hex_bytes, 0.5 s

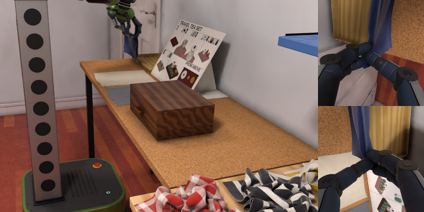R -113 307 1814, 39 89 22, 84 -45 31, 0, tips 0 -5 142, 12 2 147, -12 9 141. L -177 306 1982, 44 89 10, -83 44 -33, 0, tips 0 -2 143, 12 -8 148, -12 -16 143. Base. Camera 1263, 1 35 94, 100 -3 0

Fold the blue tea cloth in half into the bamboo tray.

7F282780A800800800FFF80080080080080080080080080080A7DE81280D7FE802FFF800800800800800800800800800800800800
